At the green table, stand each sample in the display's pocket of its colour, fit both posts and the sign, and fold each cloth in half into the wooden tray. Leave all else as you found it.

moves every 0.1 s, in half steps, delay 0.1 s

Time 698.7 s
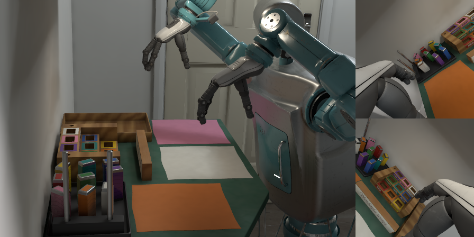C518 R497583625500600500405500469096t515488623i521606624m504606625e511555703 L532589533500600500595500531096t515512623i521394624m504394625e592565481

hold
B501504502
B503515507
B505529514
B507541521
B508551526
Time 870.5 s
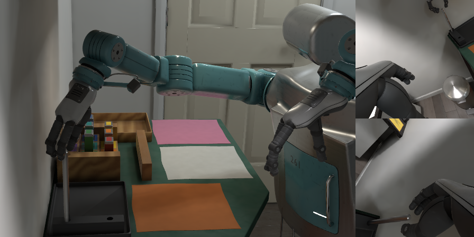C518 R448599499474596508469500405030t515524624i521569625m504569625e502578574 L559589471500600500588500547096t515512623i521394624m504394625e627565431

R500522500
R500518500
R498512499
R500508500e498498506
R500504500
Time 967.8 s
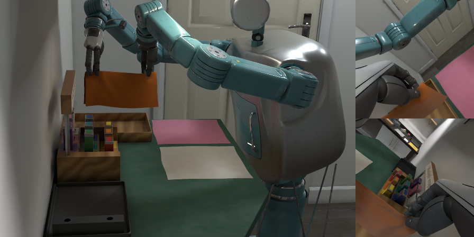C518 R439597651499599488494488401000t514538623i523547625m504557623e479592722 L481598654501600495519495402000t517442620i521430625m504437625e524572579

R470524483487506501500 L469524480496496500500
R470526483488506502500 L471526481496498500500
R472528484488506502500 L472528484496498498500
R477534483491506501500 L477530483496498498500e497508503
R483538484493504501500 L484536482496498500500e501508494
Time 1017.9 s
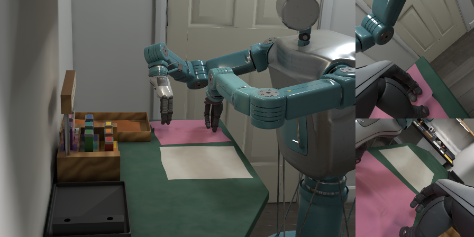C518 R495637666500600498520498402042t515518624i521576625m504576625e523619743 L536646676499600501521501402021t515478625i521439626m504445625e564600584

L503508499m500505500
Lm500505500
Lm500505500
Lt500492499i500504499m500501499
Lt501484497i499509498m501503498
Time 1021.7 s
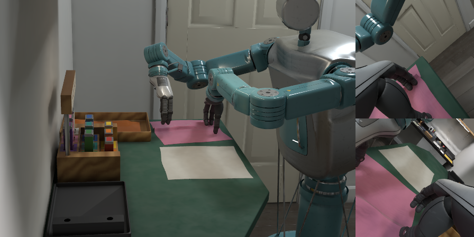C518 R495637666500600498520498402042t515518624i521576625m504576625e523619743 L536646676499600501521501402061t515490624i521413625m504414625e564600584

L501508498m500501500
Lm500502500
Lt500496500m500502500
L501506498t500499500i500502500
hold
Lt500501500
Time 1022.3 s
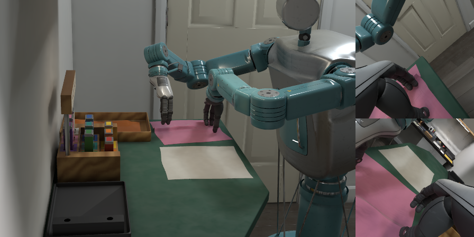C518 R495637666500600498520498402042t515518624i521576625m504576625e523619743 L536646676499600501521501402049t515480624i521417625m504414625e565600584

L501508498i500501500
Lt500502501
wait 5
L501506498
hold
L501508498
hold
hold
hold
L501502498t500501500i500501500m500502500
L501494498t500494499i500505500m500504500
L501488498t501487497i500510499m500506499
R500500500 L500484500t501482496i500513499m500507499
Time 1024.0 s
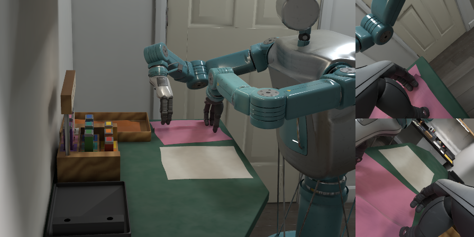C518 R495637666500600498520498402042t515518624i521576625m504576625e523619743 L536645675500600500521501402044t515477624i521419625m504417625e564600584

L499484502500498500500t501484496i500512498m500507499
L497488503t499506503i500501501m500503501
Lt499511504i500502501m500506501
Lt499510503i500498501m500500501
R500500500 L500500500t500504501m499500500
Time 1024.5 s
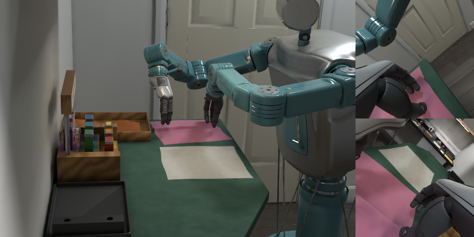C518 R495637666500600498520498402042t515518624i521576625m504576625e523619743 L536642676500600500522501402029t515472624i521430625m505426625e564598584

L499500502500498500500i500502500m500504500
L498498504500496500500t500501500m500505500
L495498507500494500500m500505500
L494500508500492500500t500496499i500502500m500501500
L493502510500492500500t500501500i500501500m500502500
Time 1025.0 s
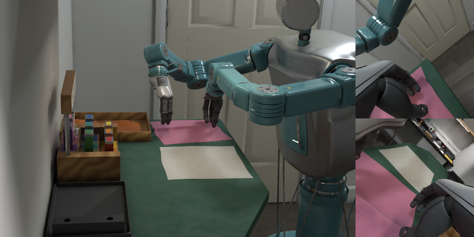C518 R495637666500600498520498402042t515518624i521576625m504576625e523619743 L535642677500600500525501403028t515474624i521432625m504430625e564598585

L493504512500492500500t500501500m500502500
L493506510500492500500
L494506508500494500500
L496508505500496500500
L497508503500496500500
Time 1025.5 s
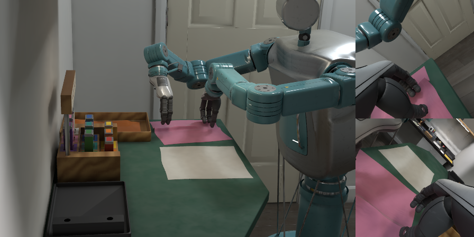C518 R495637666500600498520498402042t515518624i521576625m504576625e523619743 L534643679500600500532500405027t515474624i521433625m504432625e562598587

L497508501
L500508500
hold
L500502500
hold
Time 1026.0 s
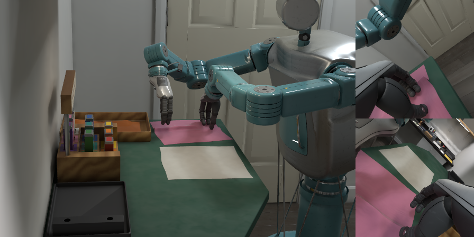C518 R495637666500600498520498402042t515518624i521576625m504576625e523619743 L533645679500600500533500406027t515474624i521433625m504432625e562599588

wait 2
L500502500
L500504500
L500506500
L500506500
L500506500
L500506500i500499500
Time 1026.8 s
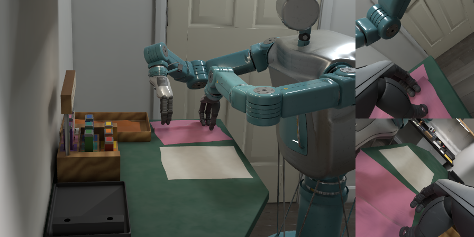C518 R495637666500600498520498402042t515518624i521576625m504576625e523619743 L533646680500600500533501406027t515475624i521433625m504432625e562599588

L500508500
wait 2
Lt500499500
L501506498t500496500i500502500m500504500
Li500504500m500505500
Lt500495500
L500506500t500495500i500505500m500505500
L500504500t500494500i500505500m500505500
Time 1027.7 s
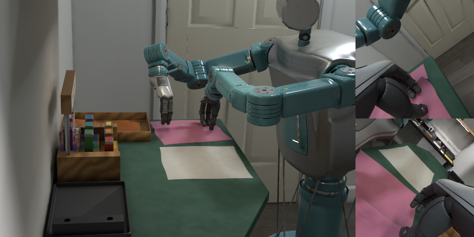C518 R495637666500600498520498402042t515518624i521576625m504576625e523619743 L533646679500600500533500406022t515474625i521436625m504437625e562599588

Lt500494500i500504500m500505500
Lt500492499i500505500m500505500
Lt500491499i500505500m500505500
Lt500491499i500505500m500505500
Lt500492499i500505500m500505500
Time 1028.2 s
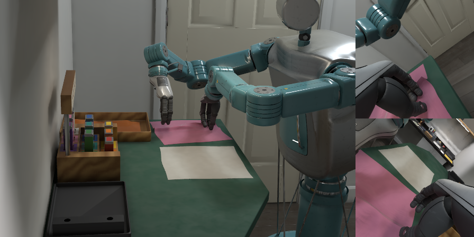C518 R495637666500600498520498402042t515518624i521576625m504576625e523619743 L533646679500600500533500406011t515470625i521443625m504444625e562599588

Lt500491499i500505500m500505500
Lt501491499i500505500m500505500
L499504502t501491499i500506499m500505500
Lt501490499i500506499
Lt500490499
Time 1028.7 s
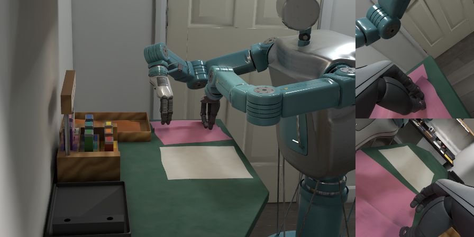C518 R495637666500600498520498402042t515518624i521576625m504576625e523619743 L533646679500600500533500406000t515464625i521451625m504452626e562599588

Lt500490499
Lt500490498
Lt501486495i499506497m500503498
Lt502477492i498511495m500506497
Lt503473490i498513494m501507496
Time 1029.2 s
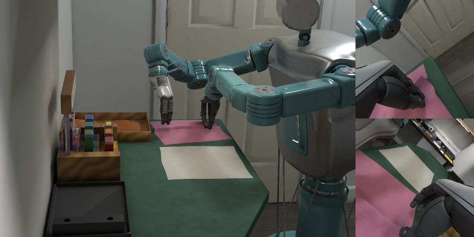C518 R495637666500600498520498402042t515518624i521576625m504576625e523619743 L533646679500600500533500406000t514461626i521454624m504453625e562599588

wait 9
L500506500
hold
hold
L499504502
hold
hold
hold
R500502500t500497500i500503500m500503500 L500502500t503476491i498510495m499505497
R499504502 L500498500t502490496i500498500m499494500
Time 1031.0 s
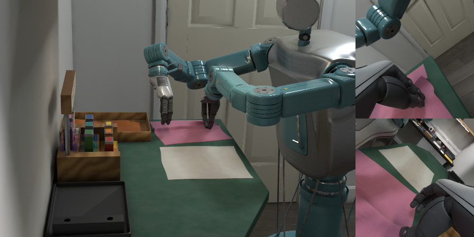C518 R495637666500600498520498402042t515518624i521576625m504576625e523619743 L533646679500600500533500406000t514460626i522455624m505454625e562599588

R499506502 L499492502t501512499i501478503m499480501
R499508502 L499486502t502520499i501470501m499468502
R500510504 L500480500t501526500i501475500m500476501
R500512504502498501500 L499478502i499485499m500485499
R500512504 L499476502t500511500
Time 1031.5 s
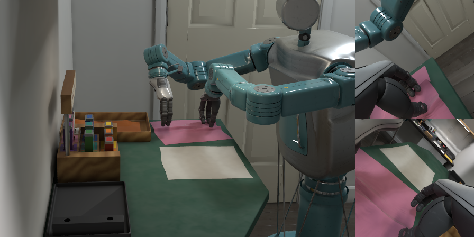C518 R495639666500600498520498402048t515516624i521578625m504578625e524620744 L533643680500600500533500406033t515475625i522428626m504427626e562598588

R498512504 L500474504t500504500
R498514506 L499472506i500499500
R499514506500498500500 L499474506
R500514504 L498478504t500499500
R500512504 L498482504
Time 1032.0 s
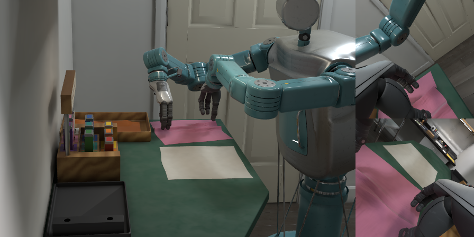C518 R495642668500600499522499402048t515516624i521578625m504578625e524621745 L533636681500600500533500406049t515486625i521422626m504421625e561594589

R500510504502500501500 L498488504
R498508504 L501492503
R499506502
R500504500 L500498500
hold
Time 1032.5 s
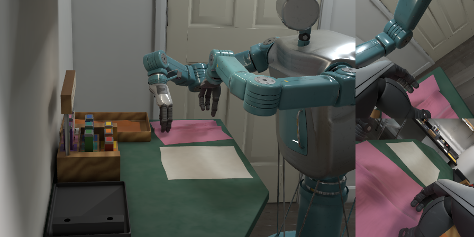C518 R495645669500600499522499403048t515516624i521578625m504578625e525622746 L533633681500600500533500406048t515485625i521422626m504421625e561593590

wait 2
R500502500
R500504500
R500506500
R500506500
R500506500
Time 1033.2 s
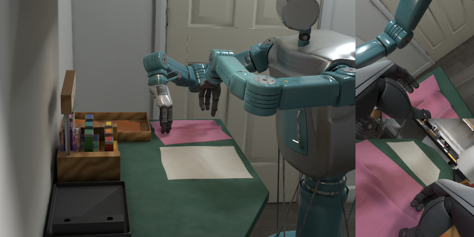C518 R495646669500600499522499403048t515516624i521578625m504578625e525623746 L533633681500600500533500406048t515485625i521422626m504421625e561593590

R500506500
R500508500
R500508500501498498500
hold
hold
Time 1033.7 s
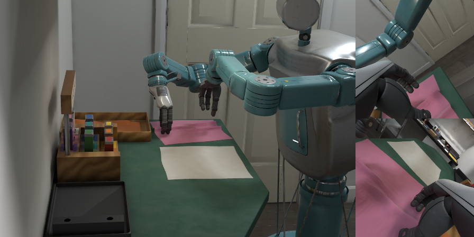C518 R495646669500600500523500403048t515515624i521578625m504578625e525623745 L533633681500600500533500406048t515485625i521422626m504421625e561593590

Rt500503500i500498500m500498500
Rt500505500i500495500m500496500
hold
R499506502i500496500m500496500
Rt500505500i500496500m500496500
R500506500i500496500m500496500
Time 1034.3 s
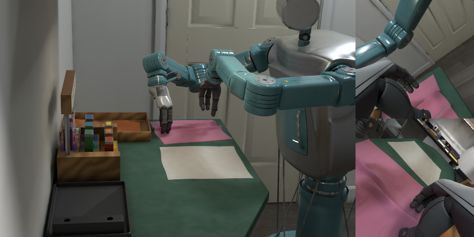C518 R495646669500600500523500403043t515516624i521574625m504575625e525623745 L533633681500600500533500406048t515485625i521422626m504421625e561593590

Rt499500500i500496500m500496500
Rt500499500i500496500m500496500
Rt500500499i500496500m500496500
Rt500501500i500495500m500496500
Ri500495500m500496500
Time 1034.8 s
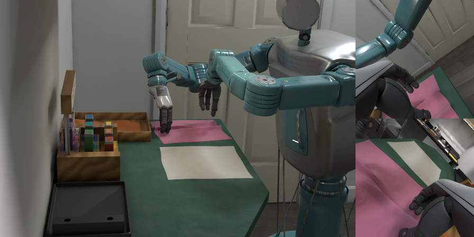C518 R495646669500600500523500403038t515516624i521569625m504569625e525623745 L533633681500600500533500406048t515485625i521422626m504421625e561593590

Ri500495500m500496500
Ri500494499m500496500
Ri500498499m500496500
Rm500496500
Rm500496500
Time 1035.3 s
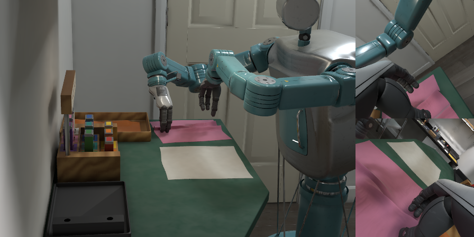C518 R495646669500600499523499403032t515517624i521566625m504563625e525623745 L533633681500600500533500406048t515485625i521422626m504421625e561593590

Rm500496500
Ri500501500m500496500
Rm500495500
Rm500495500
Ri500501500m500495500
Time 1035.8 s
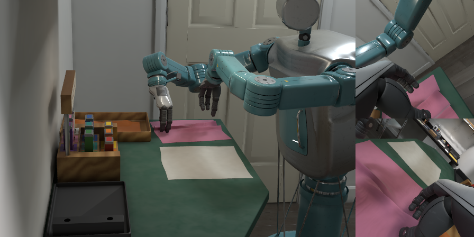C518 R495646669500600500523500403030t515517624i521567625m504556625e525623745 L533633681500600500533500406048t515485625i521422626m504421625e561593590

Rm500495500
Rt500504500m500499500
Rt501512498i500496499m500498498
Rt501519497i500491498m500495497
Rt502523495i499488497m501493497
hold
Rt501513497i500493499m500495499
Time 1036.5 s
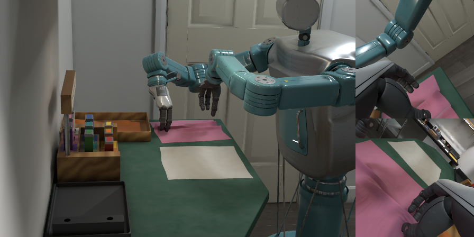C518 R495646669500600500523500403010t516530623i521560623m504550623e525623745 L533633682500600500533500406048t515485625i521422626m504421625e561593590

Ri500495499m500496499
R500502500t500506498i500495499m500495499
R500504500t500508498i500495499m500494499
R500506500t500509498i500494499m500493499
Rt500510497m501493498
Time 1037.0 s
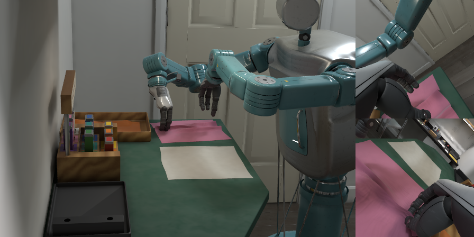C518 R495647669500600499523499403000t517538621i521553623m504546624e525623745 L533633681500600500533500406048t515485625i521422626m504421625e561593590

Rt500512497i500492498
Rt500513496
Ri499492497
hold
R501506503t500513495i499491496
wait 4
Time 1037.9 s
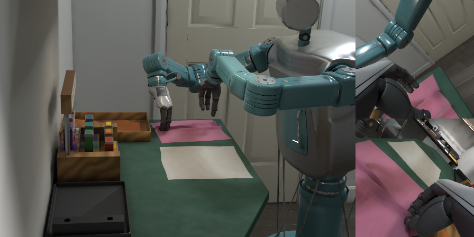C518 R495646669500600499523499403000t517538623i521553624m505546624e525623745 L533633681500600500533500406048t515485625i521422626m504421625e561593590

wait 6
R502504501
R500500500
R499494502
R499488502
R498484499
R498482499
R498480499
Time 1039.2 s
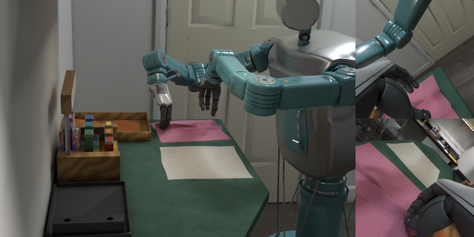C518 R495644669500600500523499403000t518538622i521552624m505545625e524622745 L533633681500600500533500406048t515485625i521422626m504421625e561593590

R497478501
R498478499
R498480499
R498482499
R498484499
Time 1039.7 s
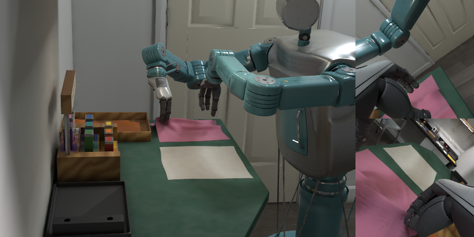C518 R494638669500600500523499403000t518538622i521552624m505545625e523619744 L533633681500600500533500406048t515485625i521422626m504421625e561593590

R498486499
R498490499
R500494500
hold
hold
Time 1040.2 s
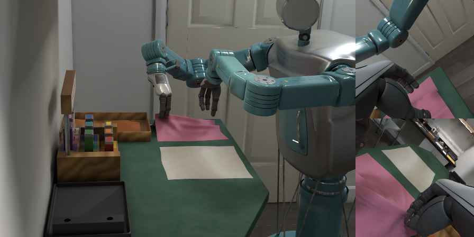C518 R494635668500600500523499403000t518538622i521552624m505545625e523617743 L533633681500600500533500406048t515485625i521422626m504421625e561593590

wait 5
L499502502t500503500i500497500m500497500
L499504502t500509500i500491500m500492500
L500510500500502500500t500512500i500488500m500489500
L500514500500504500500i500491500
L498518499
L499522502498504499500
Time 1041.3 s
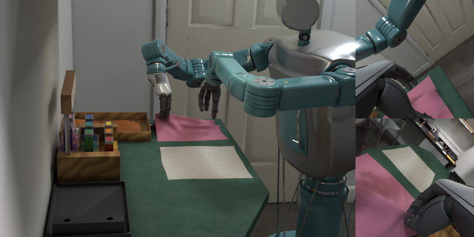C518 R494635669500600500523499403000t518538622i521552624m505545625e523617743 L533635682500600500532500405069t515495625i521411626m504411625e561594590

L499524502
L499524502500504500500
L499522502500504500500
L500522500500504500500
L497520501500504500500
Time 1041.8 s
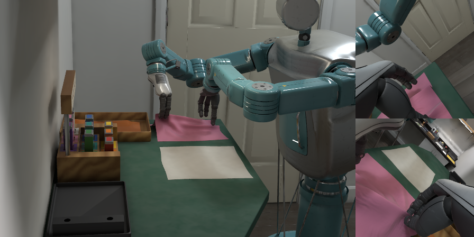C518 R494635669500600500523500403000t518538622i521552624m505545625e523617743 L533641682500600500528500404072t515497625i521410626m504410625e561598591

L497516501e500504500
L499512502
L500508500500502500500
hold
hold
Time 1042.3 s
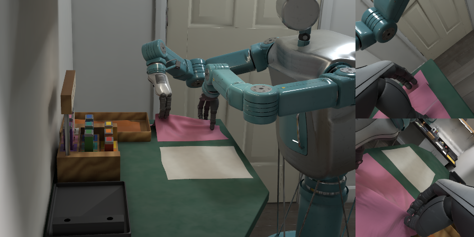C518 R494635669500600500523499403000t518538622i521552624m505545625e523617743 L532645682500600500526500403072t515497625i521410626m504410625e561599591

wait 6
L500502500
L500504500
hold
hold
L500502500
hold
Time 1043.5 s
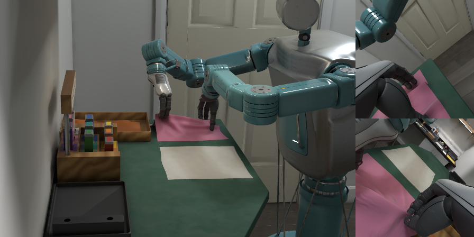C518 R494635669500600500523499403000t518538622i521552624m505545625e523617743 L532645682500600500526500403072t515497625i521410626m504410625e561600591

L500502500
L500502500
hold
Lt500499500i500501500m500501500
Lt500493500i500505500m500503500
Lt501487500i500509500m500505500
Li500507500
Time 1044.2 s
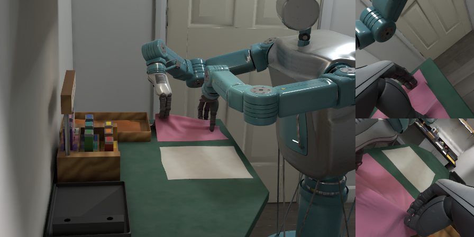C518 R494635669500600500523499403000t518538622i521552624m505545625e523617743 L532646682500600500526500403070t515495625i521411626m504410625e561600591

L499500502t500502501i500496501m500496501
L498502504t500519500i500485501m500484501
L498502506t500525498i500482499m500480500
L499502508t500519497i500483497m500482499
L499502508i500490497m500486498
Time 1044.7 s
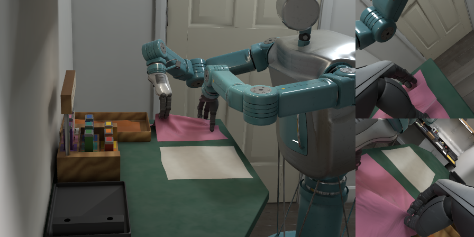C518 R494635668500600500523500403000t518538622i521552624m505545625e523617743 L532646683500600500526500403085t515503625i521402627m504403626e561600591

L499502508i500493498m501491498
L499500508i500498499
L497500507m500502501
L498500506m500505501
L498500506
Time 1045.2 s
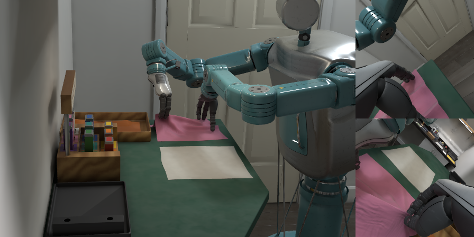C518 R494635669500600500523499403000t518538622i521552624m505545625e523617743 L532646685500600500526500403096t515512623i521394624m504389624e560600593

L498502506
L500504504m500502500
L500504504m499502501
hold
hold
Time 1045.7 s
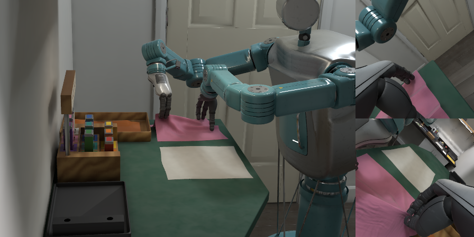C518 R494635668500600500523500403000t518538622i521552624m505545625e523617743 L531646686500600500526500403096t515513623i521394624m504394625e559600594

L500506500
Lm500499500
hold
Lm500498500
hold
hold
Lm499497500
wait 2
Lm499497500
L500504500m499496500
L500498500
L500490500
L500484500m500498500
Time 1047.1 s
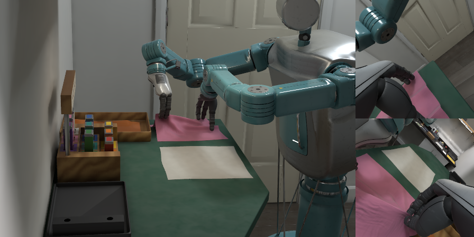C518 R494635668500600500523500403000t518538622i521552624m505545625e523617743 L531646686500600500526500403096t515513623i521394624m504393625e559601594

L500480500m501501500
L500482500m501502500
L498482499
hold
L501496498m500501500
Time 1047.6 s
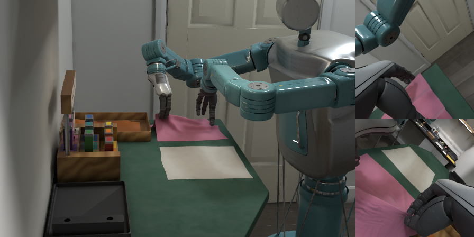C518 R494635669500600500523499403000t518538622i521552624m505545625e523617743 L531641686500600500526500403096t515513623i521394624m504393625e559598595

hold
L500500500
hold
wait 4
L499494497500498500500t500495501i500510501m500505500
L498490495t500490501i500515501m500511500
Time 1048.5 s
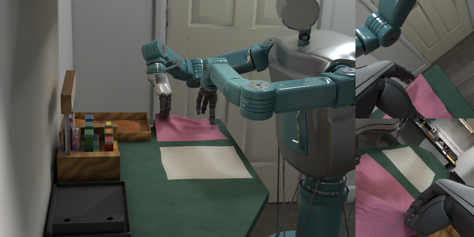C518 R494635669500600500523499403000t518538622i521552624m505545625e523617743 L531641686500600500526500403096t515512623i521395624m504394625e559598595

L498488495t500488501i500515501m500512500
L498492495500498500500t500486500i500513500m500512500
L497496492t500487500i500513500m500512500
L495498491500498500500t500487500i500512500m500512500
L495498491t500487500i500511500m500512500
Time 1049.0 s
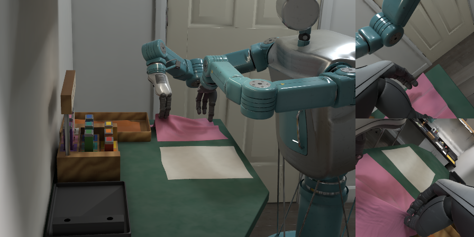C518 R494635669500600500523499403000t518538622i521552624m505545625e523617743 L531638684500600500528500404063t515493624i521418625m504412625e559597594

L495500491498496499500t500488500i500505500m500512500
L497500492t499500500i500501500m500501500
L497502492500498500500t500494499i500506499m500502499
L497504492t500498500i500501500m500503500
L499504493501498498500t500496500i500502500m500503500
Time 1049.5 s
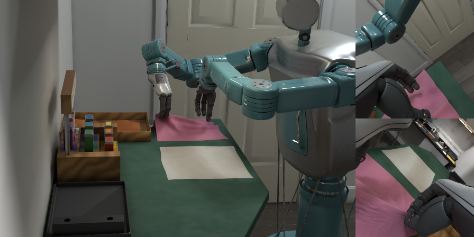C518 R494635669500600500523499403000t518538622i521552624m505545625e523617743 L529639682500600499530499405042t515482624i521428625m504422625e560596592

L498506495t501490498i500506499m500505499
L497508497500498500500t500501500i500499500m499500500
L497512497t500495500i500503500m500503500
L499514497t499504501i500496501m500500501
L501514498
